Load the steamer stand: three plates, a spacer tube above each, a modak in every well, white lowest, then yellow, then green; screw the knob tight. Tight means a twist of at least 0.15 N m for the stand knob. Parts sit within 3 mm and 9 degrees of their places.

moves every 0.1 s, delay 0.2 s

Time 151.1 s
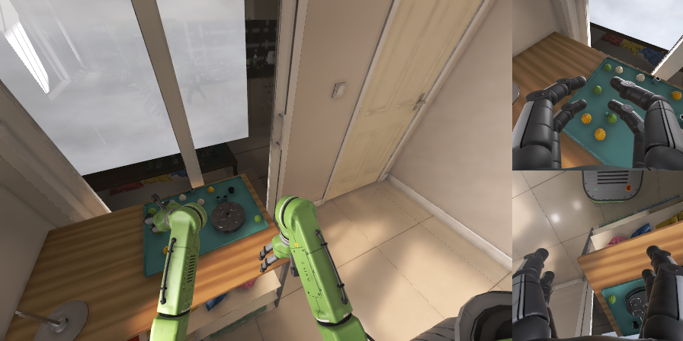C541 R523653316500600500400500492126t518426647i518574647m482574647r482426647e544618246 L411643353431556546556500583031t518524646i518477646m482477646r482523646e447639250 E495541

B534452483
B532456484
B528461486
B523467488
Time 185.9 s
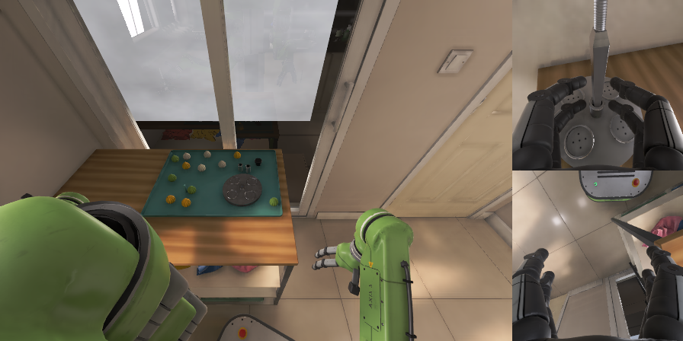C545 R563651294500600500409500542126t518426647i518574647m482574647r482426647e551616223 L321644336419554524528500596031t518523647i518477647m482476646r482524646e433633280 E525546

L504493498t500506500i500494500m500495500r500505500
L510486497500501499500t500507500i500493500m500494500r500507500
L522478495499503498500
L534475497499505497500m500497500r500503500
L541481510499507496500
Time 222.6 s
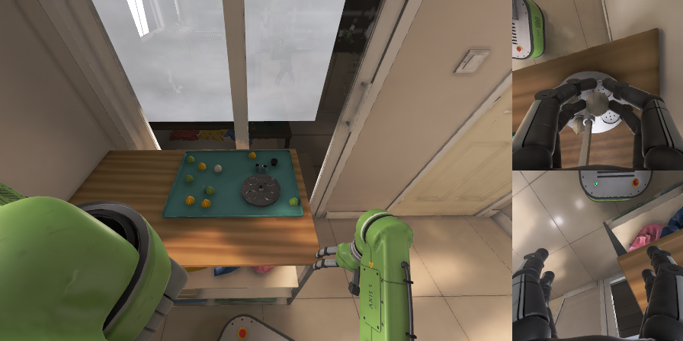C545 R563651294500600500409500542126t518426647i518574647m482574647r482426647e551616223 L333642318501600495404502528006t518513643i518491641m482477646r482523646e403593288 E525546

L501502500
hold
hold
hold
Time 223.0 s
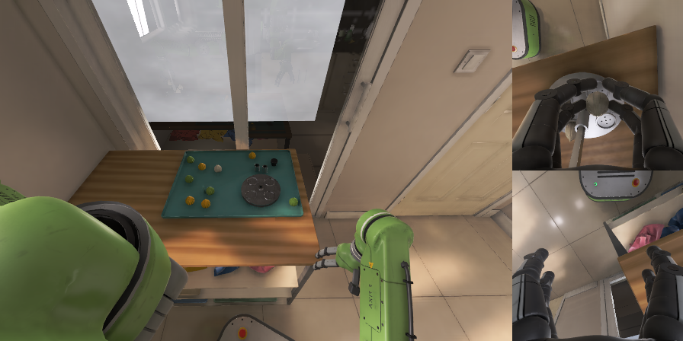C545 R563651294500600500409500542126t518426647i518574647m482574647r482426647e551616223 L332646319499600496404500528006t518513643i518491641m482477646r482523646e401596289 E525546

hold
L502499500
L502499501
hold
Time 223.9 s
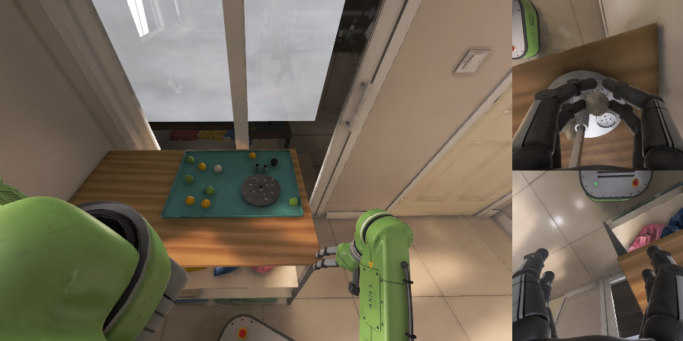C545 R563651294500600500409500542126t518426647i518574647m482574647r482426647e551616223 L332646319499600496404500528006t518513643i518491641m482477646r482523646e402596289 E525546

L500514499500500500500
L501513499
L501510499
L501505499
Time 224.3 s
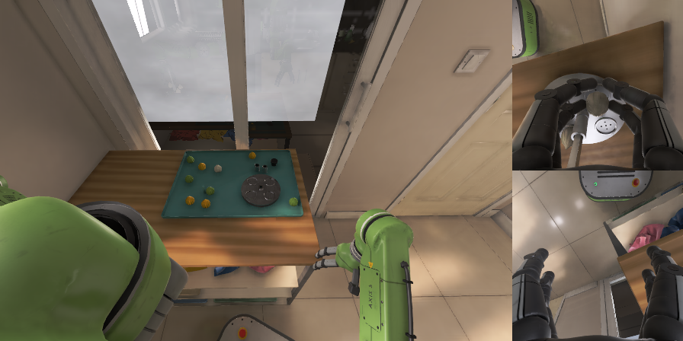C545 R563651294500600500409500542126t518426647i518574647m482574647r482426647e551616223 L332651319499600497404500527006t518513643i518491641m482477646r482523646e402599289 E525546

hold
hold
Lt500511503i500497502m500496500r500504500
Li500493503
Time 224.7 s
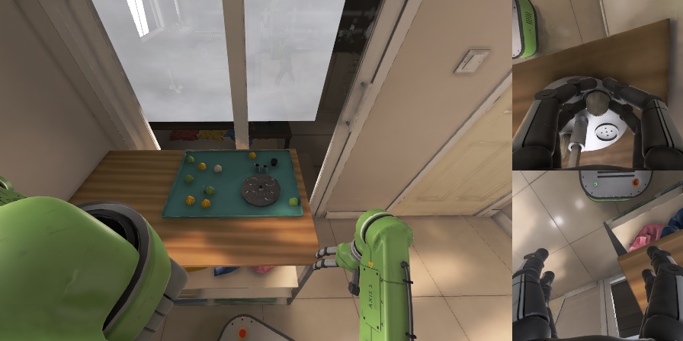C545 R563651294500600500409500542126t518426647i518574647m482574647r482426647e551616223 L332654319499600497404500527006t518513643i518491641m482477646r482523646e402601289 E525546

Lt500510502
Lt500508501i500493503m500496500r500504500
Li500493502m500496500r500504500
Li500493501
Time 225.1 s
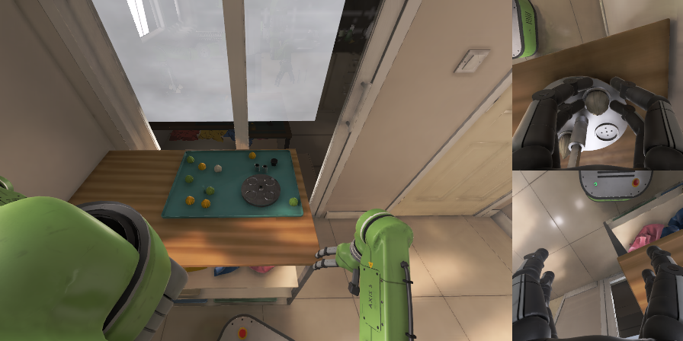C545 R563651294500600500409500542126t518426647i518574647m482574647r482426647e551616223 L332654319499600497404500527023t518525646i518485644m482474646r482526646e402601289 E525546

Li500494501m500499501r500501501
Li500494501
Li500494501
Li500495500
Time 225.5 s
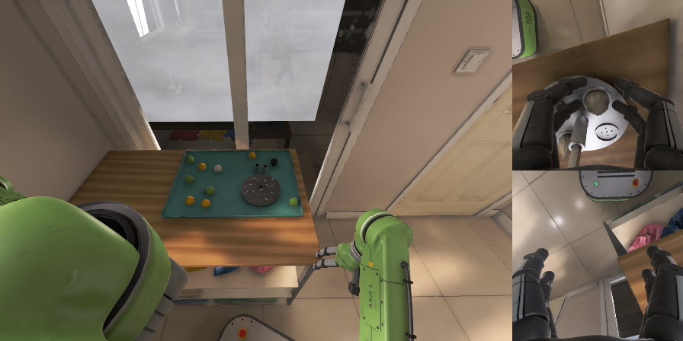C545 R563651294500600500409500542126t518426647i518574647m482574647r482426647e551616223 L332654319499600497404500527036t518529647i518478646m482470646r482530646e402601289 E525546

Li500496500
hold
hold
L501492499i500499500
L502483499
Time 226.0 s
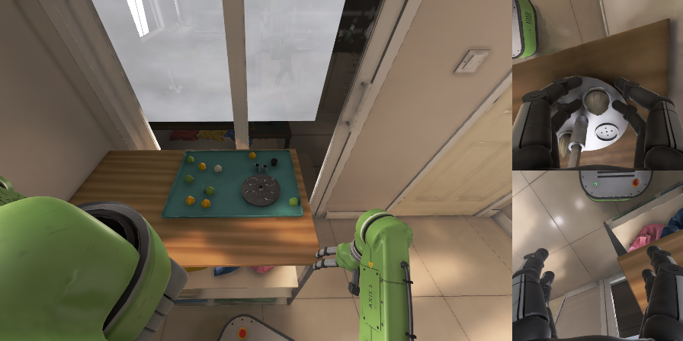C545 R563651294500600500409500542126t518426647i518574647m482574647r482426647e551616223 L332654319499600497404500527042t518529647i518472646m482470647r482530647e402601289 E525546

L507471497500501500500
L515463493500502500500
L530469487500502500500
L544482484500502499500
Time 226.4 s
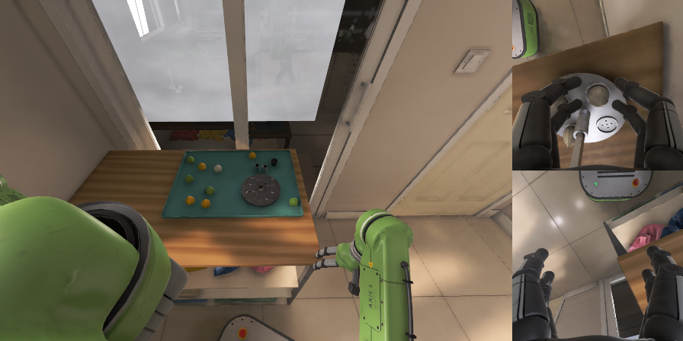C545 R563651294500600500409500542126t518426647i518574647m482574647r482426647e551616223 L333647319499600497404500528042t518529647i518471646m482470647r482530647e403598289 E525546

L551494490500503499500
L553500501499503499500
L551504515499502498500
L547504527499502498500
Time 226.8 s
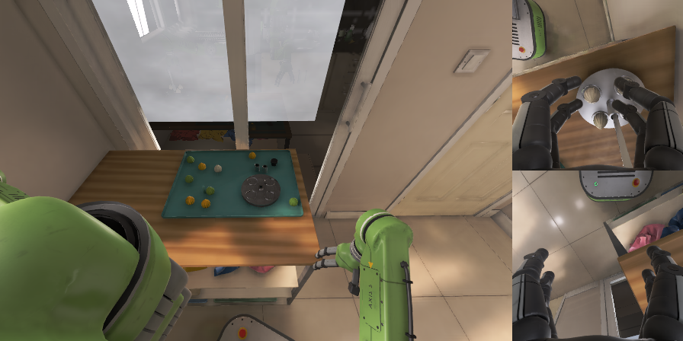C545 R563651294500600500409500542126t518426647i518574647m482574647r482426647e551616224 L349638314497600498405498531043t518529647i518471646m482471647r482529647e417598283 E525546

L542504534499503499500
L540504537500503499500
L540504538500503499500
L540504539
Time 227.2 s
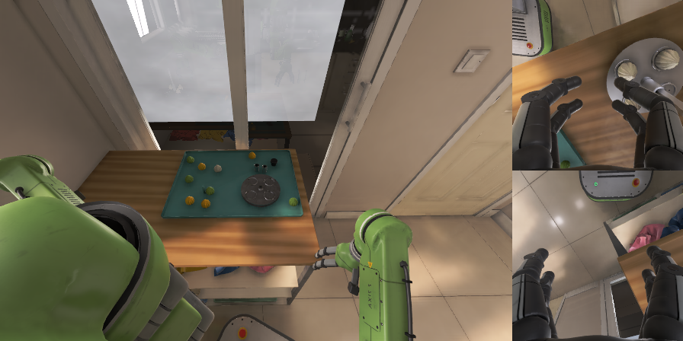C545 R563651294500600500409500542126t518426647i518574647m482574647r482426647e551616223 L369640324498600497406499535043t518529647i518471646m482471647r482529647e430602284 E525546

L539503538500502499500
L539503538501503499500
L539503538501503499500
L538503538501502499500
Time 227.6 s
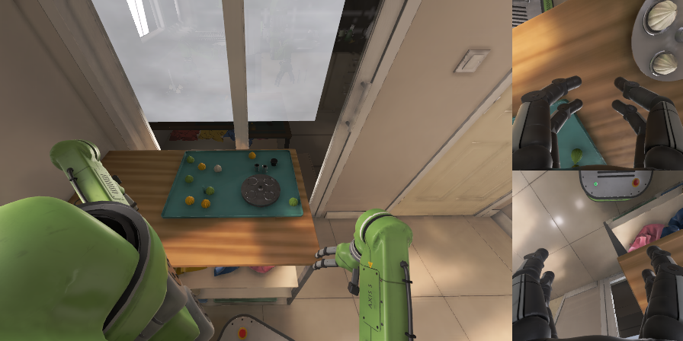C545 R563651294500600500409500542126t518426647i518574647m482574647r482426647e551616223 L386642341498600496407499538043t518529647i518471646m482471647r482529647e436603289 E525546

L538503538501502500500e510499518
L539503538501503500500e511494519
L539502538501503499500e510494520
L538503537501503500500e510497523
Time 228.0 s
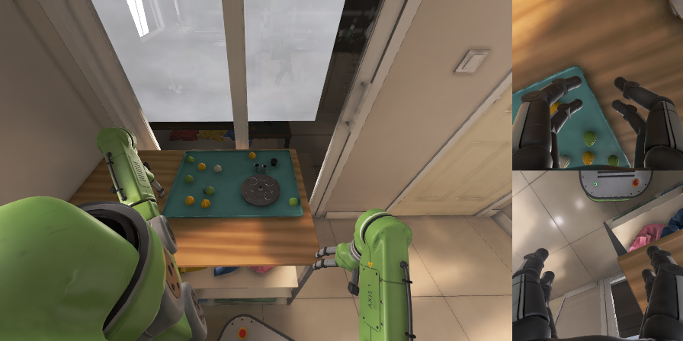C545 R563651294500600500409500542126t518426647i518574647m482574647r482426647e551616223 L402644358498600496409500541043t518529647i518471646m482471647r482529647e440605297 E525546

L538503538501502500500
L539503538501502500500
L539502538501503500500
L538502538
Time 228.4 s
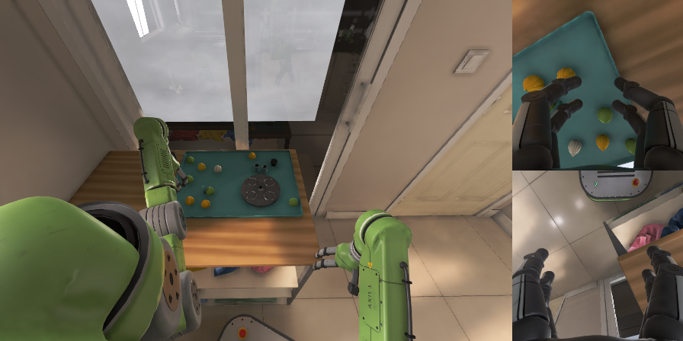C545 R563651294500600500409500542126t518426647i518574647m482574647r482426647e550617223 L419646375498600496411500545043t518529647i518471646m482471647r482529647e445603307 E525546

L538502538502502499500
L538502538
L536502536
L533502532
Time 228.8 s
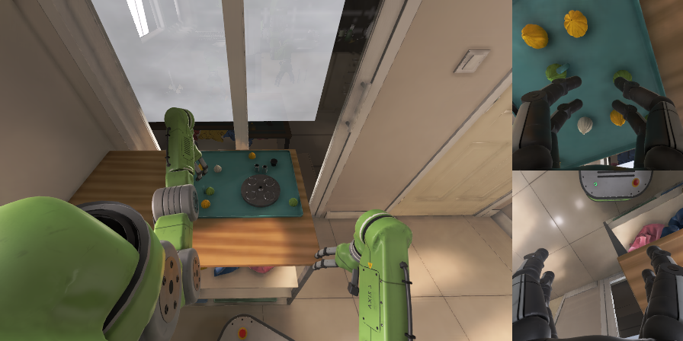C546 R563651294500600500409500542126t518426647i518574647m482574647r482426647e550617223 L436648392498600496412500548043t518529647i518471646m482471647r482529647e450601320 E525546

L524501523
L515500515
L507499506
hold
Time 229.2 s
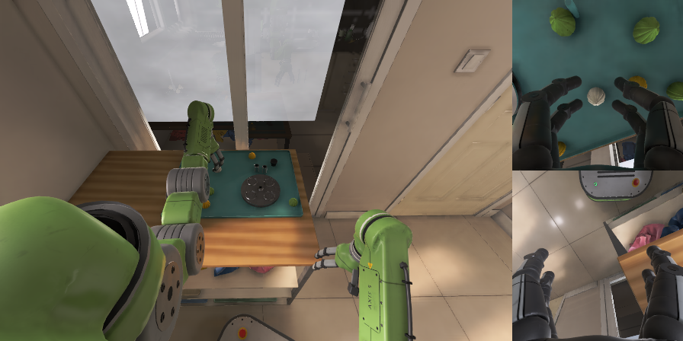C546 R563651294500600500409500542126t518426647i518574647m482574647r482426647e550617222 L449649406498600496413501548043t518529647i518471646m482471647r482529647e455596332 E525546

L499499499
L499499499
L500500499
L500505499
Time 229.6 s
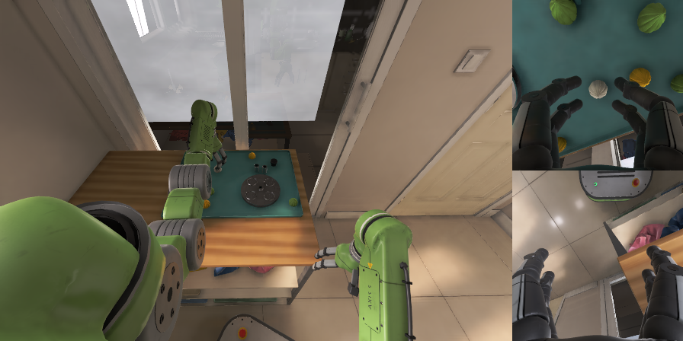C546 R563651294500600500409500542126t518426647i518574647m482574647r482426647e550617223 L451649408499600497412500548043t518529647i518471646m482471647r482529647e456596333 E525546

L499511498500500501500
L499516498
L500519498
L500517499
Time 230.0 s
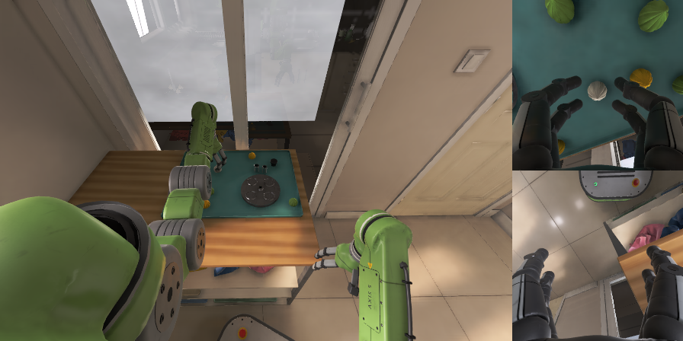C546 R563651294500600500409500542126t518426647i518574647m482574647r482426647e550617223 L451652408498600497412500548043t518529647i518471646m482471647r482529647e456597333 E525546

L500514499
L500507499
hold
L501499498
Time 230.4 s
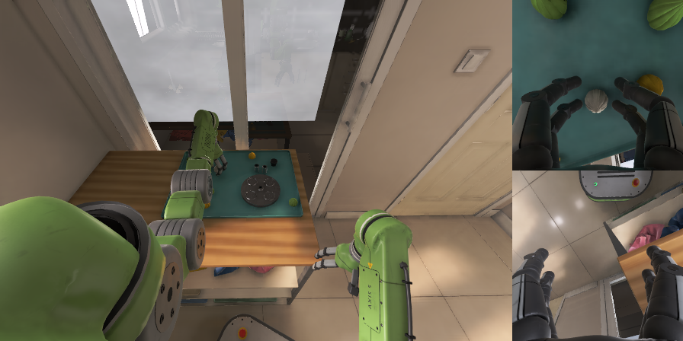C546 R563651294500600500409500542126t518426647i518574647m482574647r482426647e550617223 L451660408498600497412500548043t518529647i518471646m482471647r482529647e456601333 E525546

hold
Lt500497500i500503500m500503500r500497500
Lt500491500i500508500m500506500r500494500
L500500498t500495500i500510500
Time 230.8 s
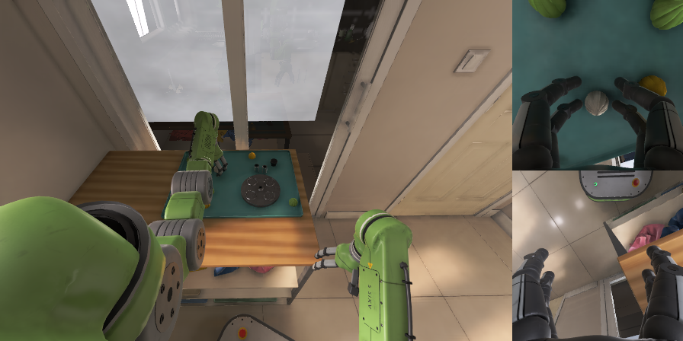C546 R563651294500600500409500542126t518426647i518574647m482574647r482426647e550617223 L451660408498600497412500548043t518529647i518471646m482471647r482529647e456601332 E525546

Lt500495500i500505500m500506500r500494500
Lt500496500i500504500m500506500r500494500
Lt500497499i500503499m500504499r500495499
Lt500495498i500508498m500510497r500490497
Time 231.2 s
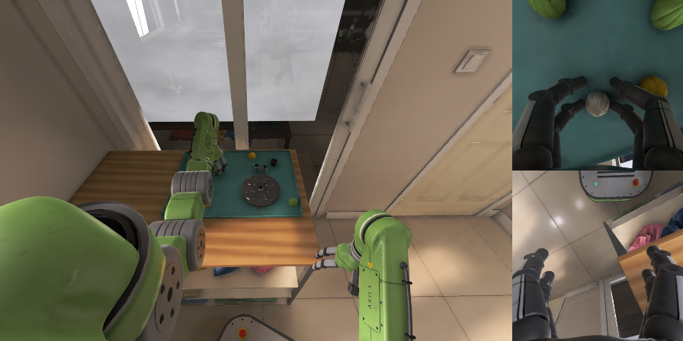C546 R563651294500600500409500542126t518426647i518574647m482574647r482426647e550617223 L451661408498600497412500548027t518522647i518479647m482476647r482524647e456601332 E525546

Lt500492497i500513495m500516494r500485494
Lt500492497i500513495m500517494r500483494
Li500508497m500517494
Lt500506503i500490504m500504500r500497500
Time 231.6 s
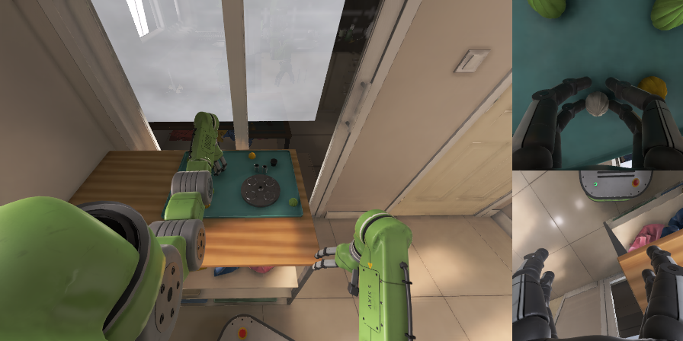C546 R563651294500600500409500542126t518426647i518574647m482574647r482426647e550617223 L451661408498600497412500548013t518516645i518487644m482477647r482522647e456602332 E525546

Li500487505m500505500r500496500
Lr500495500
Lm500507499r500493499
Lt500501500m500508498
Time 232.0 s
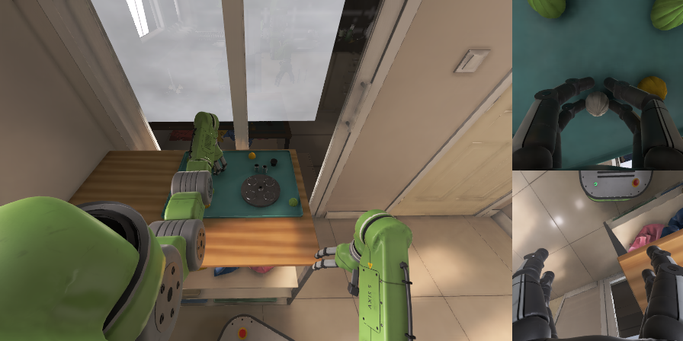C546 R563651294500600500409500542126t518426647i518574647m482574647r482426647e550617223 L451661408498600497412500548015t518517646i518485645m482477647r482523647e456601332 E525546

Lr500492498
L500500498m500509498r500491498
Lm500510497r500490497
hold
Lm500511497r500489497
Lm500512497
L501495498r500488496
L500489498500501500500m500513496r500487496
L496478497500503499500
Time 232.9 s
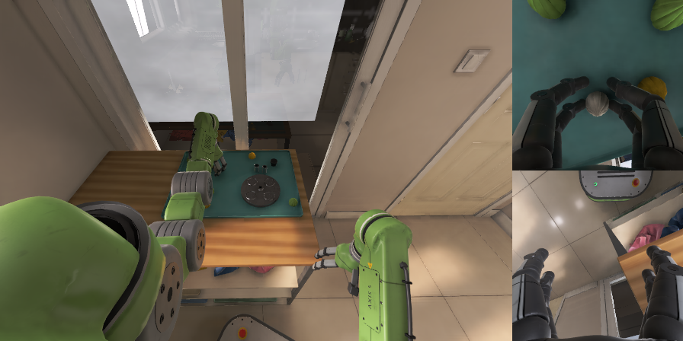C546 R563651294500600500409500542126t518426647i518574647m482574647r482426647e550617223 L451661408498600497412500548022t518519646i518481646m482477648r482523648e456602332 E525546

L489467494500506500500m500514496r500486496
L478465489500508500500m500515495
L466473483500510500500m500516495r500485495
L456484479499511500500r500484495
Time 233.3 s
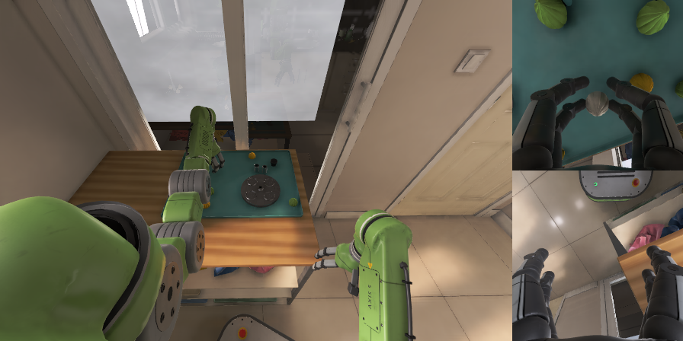C546 R563651294500600500409500542126t518426647i518574647m482574647r482426647e550617222 L448652406498600497415500552022t518519646i518481646m482477648r482522647e455599331 E525546

L452493478499511500500m500517494
Re500501501 L451498478499511500500r500483494e479496486
L452500477499511500500m500518494r500482494
L452499477500511501500m500518494
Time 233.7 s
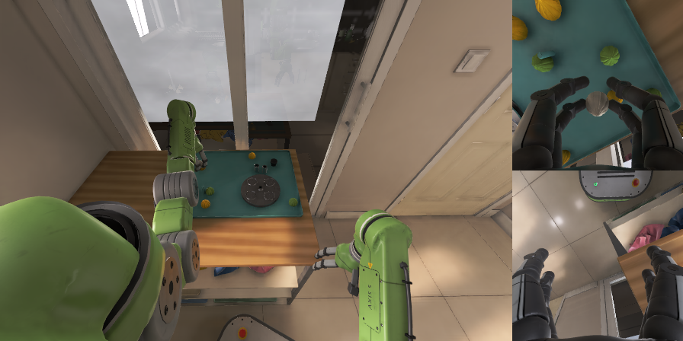C546 R563651294500600500409500542126t518426647i518574647m482574647r482426647e550617223 L431645399498600498424500565022t518519646i518481646m482478647r482522647e447597326 E525546

L452499477500511501500m500519493r500481493
L452498478500511501500
L452498478500511500500m500520493r500480493
L452499477499511500500
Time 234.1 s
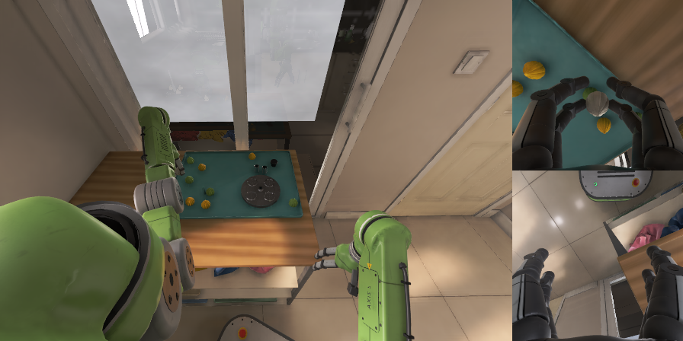C546 R563652294500600500409500542126t518426647i518574647m482574647r482426647e550618223 L410646390498600498436500577022t518519646i518481646m482478647r482522647e438597320 E525546

L452499477499511501500m500521492r500479492
L452499478500511501500
L453499478500511500500m500522492r500478492
L453498478500511501500r500477492
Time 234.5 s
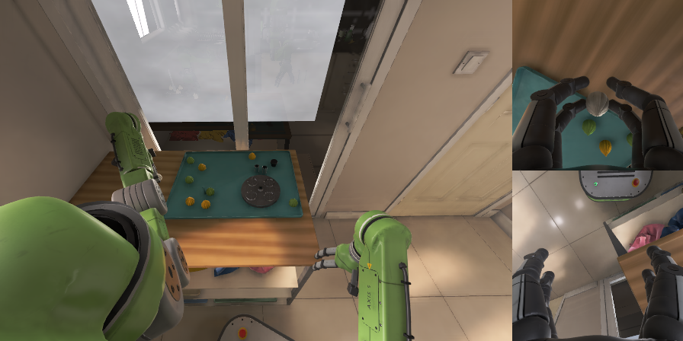C546 R563652294500600500409500542126t518426647i518574647m482574647r482426647e551618223 L389646380497600498450501586022t518519646i518481646m482478647r482522647e429595316 E525546

L452498478501511501500m500523491r500477491e475498494
L452498477501511501500r500476491e474496494
L452499477500511501500m500524491e473491495
L453498478500511500500e471491496
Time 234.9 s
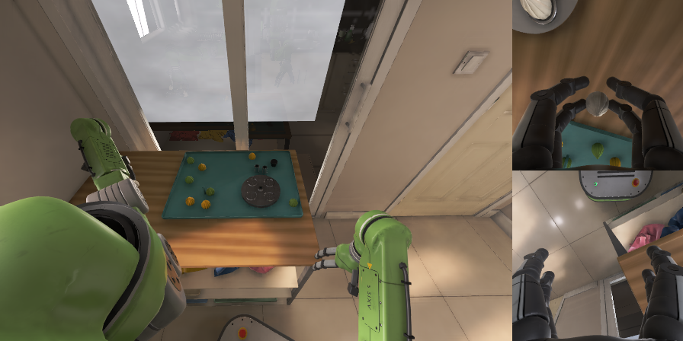C546 R563652294500600500409500542126t518426647i518574647m482574647r482426647e551617223 L368645372497600499465500594022t518519646i518481646m482478647r482522647e418592313 E525546

L453499478500511500500m500525490r500475490
L453498476501511501500r500474490
L454498474501511501500m500526490
L460500469501511501500r500473489
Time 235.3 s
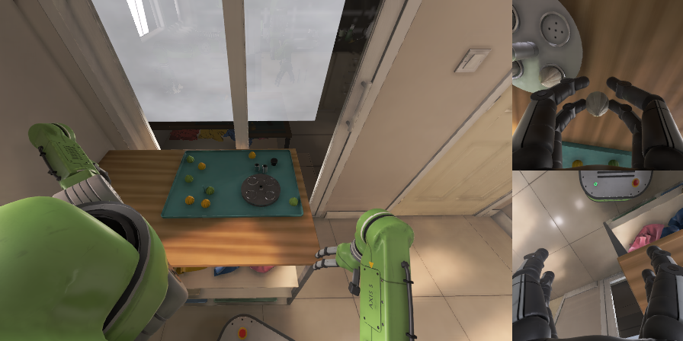C546 R563650294500600500409500542126t518426647i518574647m482574647r482426647e551616223 L347644362498600499481501598022t518519646i518481646m482478647r482522647e406586311 E525546

L471501464501510501500m500527489
L483503466500508501500
L495502474500505501500m500528488r500472488
L501500485
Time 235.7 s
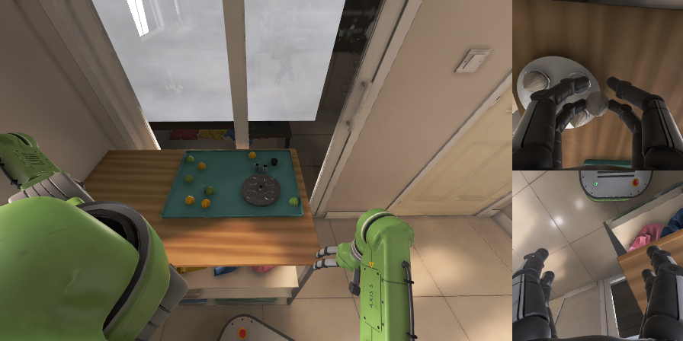C546 R563650294500600500409500542126t518426647i518574647m482574647r482426647e551616223 L330645350497600500497500600022t518519646i518481646m482478647r482522647e396581306 E525546

L502500493m500529488r500471488
hold
Lm500530487r500470487
hold
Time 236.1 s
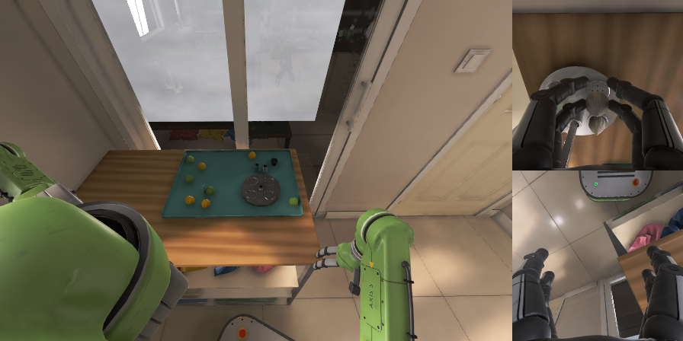C545 R563650294500600500409500542126t518426647i518574647m482574647r482426647e551616223 L329645342496600500502500600022t518519646i518481646m482478647r482522647e396584302 E525546

Lm500531487
Lr500469487
L502498499r500469486
Lm500532486r500468486
hold
Lr500467485
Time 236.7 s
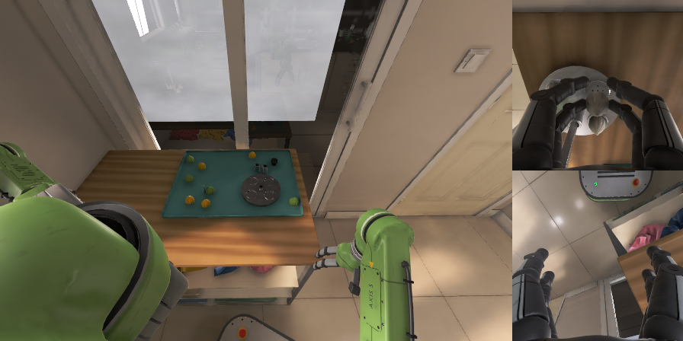C545 R563650294500600500409500542126t518426647i518574647m482574647r482426647e551616223 L329645342497600500502500600022t518519646i518481646m482478647r482522647e397584302 E525546

Lm500533485
L501500499r500466485
L501503499m500534485r500466484
L501508499
L501512500m500535484r500465484
L501513499
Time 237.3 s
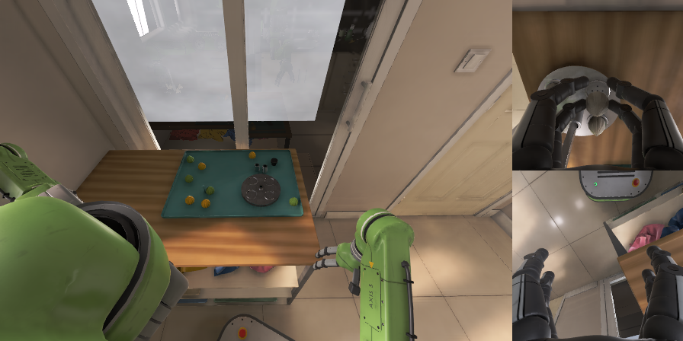C545 R563650294500600500409500542126t518426647i518574647m482574647r482426647e551616223 L329647343497600500502500600022t518519646i518481646m482478647r482522647e397584302 E525546

L501512499r500465483
L501510499m500536483r500464483
L501505499
Lr500463482
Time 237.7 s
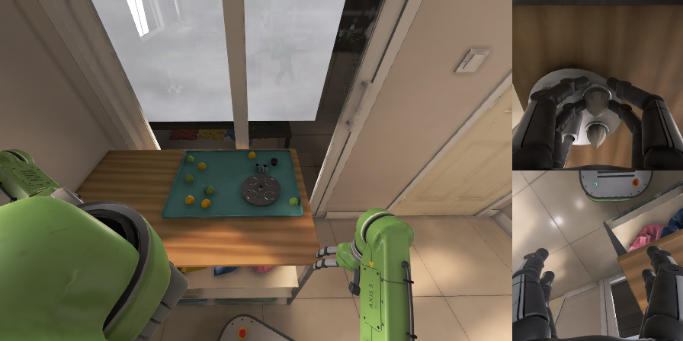C545 R563650294500600500409500542126t518426647i518574647m482574647r482426647e551616223 L329653343497600500502500600022t518519646i518481646m482478647r482522647e397587302 E525546

Lm500537482
hold
Lt500507500i500496500m500515495r500484495
Lm500496500r500504500
Lt500507500i500496500
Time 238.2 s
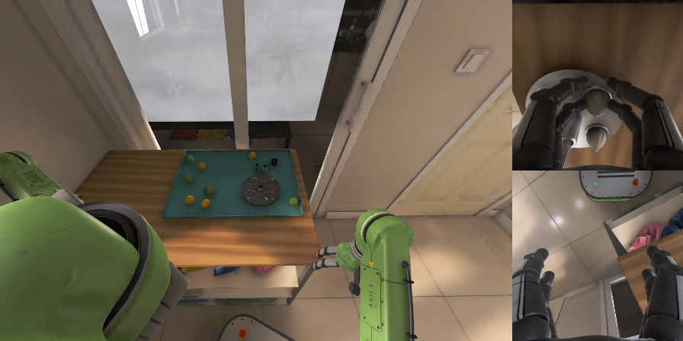C545 R563650294500600500409500542126t518426647i518574647m482574647r482426647e551616223 L329653343497600500502500600022t518519647i518481646m482478647r482522647e397588302 E525546

Lt500505500i500495500m500497499r500503499
Li500495500m500496499r500504499
Li500495500m500496500r500504500
Li500496500
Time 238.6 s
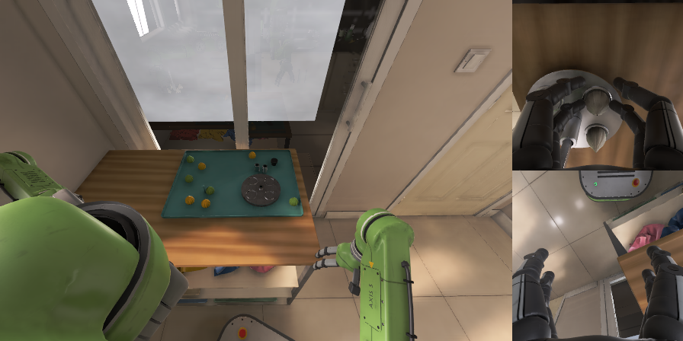C545 R563650294500600500409500542126t518426647i518574647m482574647r482426647e551616223 L329653343497600500502500600037t518528647i518475646m482474647r482525647e397588302 E525546

hold
hold
hold
L501492499t500495500i500505500m500505500r500495500
L502484501
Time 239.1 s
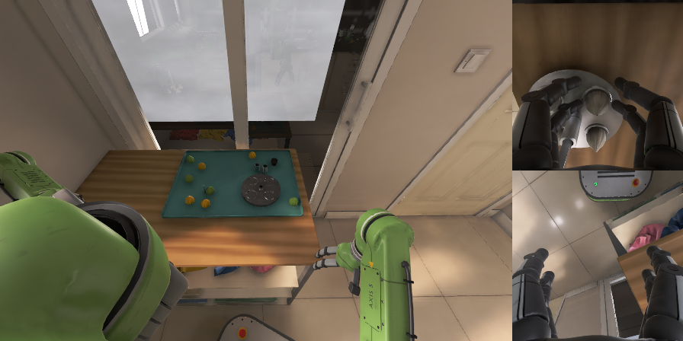C545 R563650294500600500409500542126t518426647i518574647m482574647r482426647e551616223 L329653343497600500502500600042t518529647i518471646m482471647r482529647e397588302 E525546

L505476512
L511474524500501501500t500496499i500505499m500506498r500494498
L525482530500503502500t500499500i500501500m500501500r500499500
L539494531500505503500r500501500
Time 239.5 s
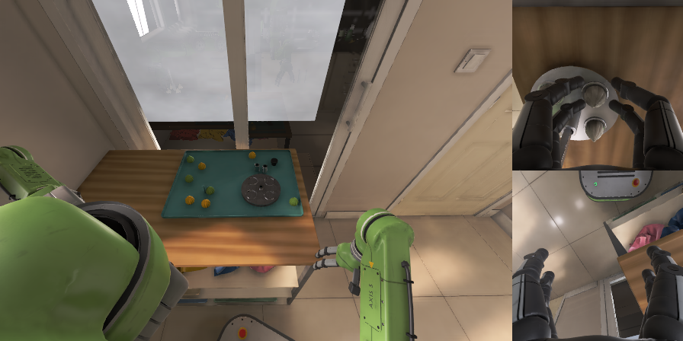C545 R563650294500600500409500542126t518426647i518574647m482574647r482426647e551616223 L330648345497600500502500600033t518524647i518475646m482475647r482524647e397585303 E525546

L549500524500508505500
L554500515500510507500t500501500m500499500
L556500509501512508500
L556500507502513508500
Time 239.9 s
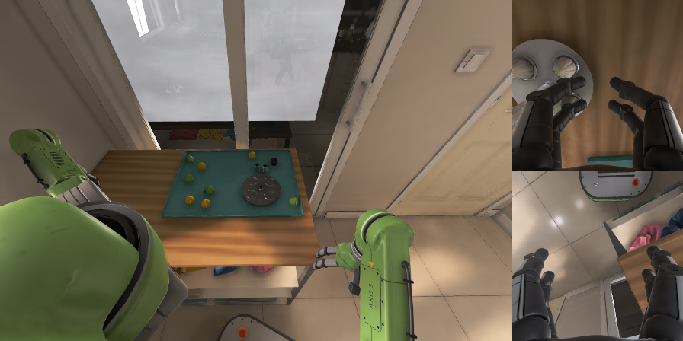C546 R563650294500600500409500542126t518426647i518574647m482574647r482426647e551616223 L344644358491600501509500600031t518523646i518476646m482477647r482523646e408589307 E525546

L556501507502513508500
L556501507502513508500
L556501508502513508500
L556501508502513507500
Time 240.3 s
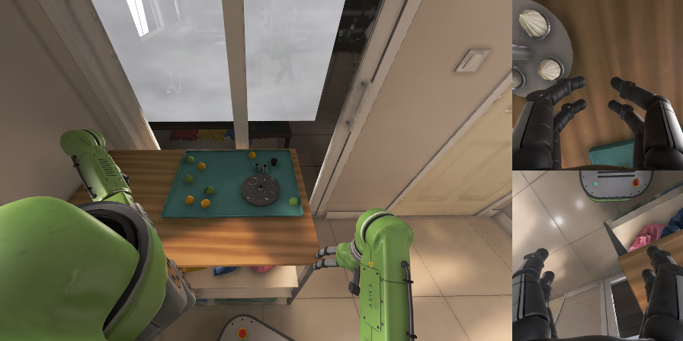C545 R563650294500600500409500542126t518426647i518574647m482574647r482426647e551616223 L368644362479597507527499596032t518524646i518476646m482476647r482524646e429602300 E525546

L556501508503513507500
L555501508504513507500
L555501511504513507500
L554500514504513507500
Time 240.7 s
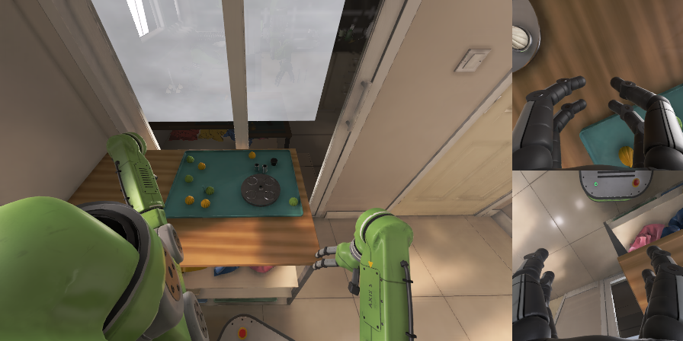C545 R563650294500600500409500542126t518426647i518574647m482574647r482426647e550616223 L391644366469594516545500589032t518524646i518476646m482476646r482524646e445610291 E525546

L553501517505512507500
L551501519505512506500
L551501520505512505500
L551501520506512505500
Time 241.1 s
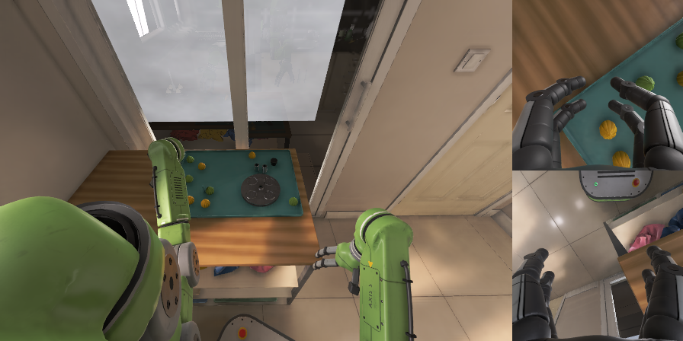C545 R563650294500600500409500542126t518426647i518574647m482574647r482426647e550616224 L415644373462588528561501579032t518524646i518476646m482476646r482524646e455615285 E525546

L552501518506512505500
L552500516506511505500
L553500513507511504500
L554500510507512504500
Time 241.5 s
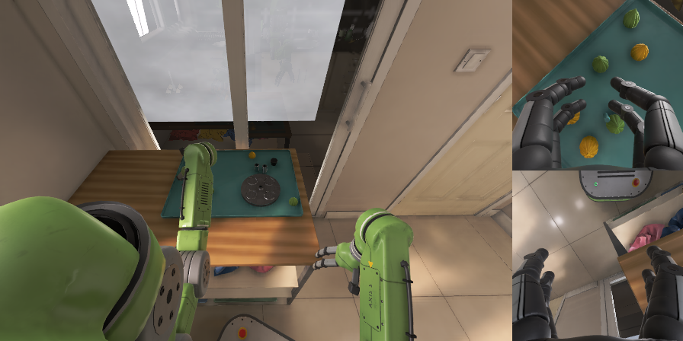C545 R563650294500600500409500542126t518426647i518574647m482574647r482426647e550616223 L437645382461582541574501567032t518524646i518476646m482476646r482524646e460618283 E525546

L554501507507512504500
L554501505507511503500
L555501503507512503500
L555501500507512503500
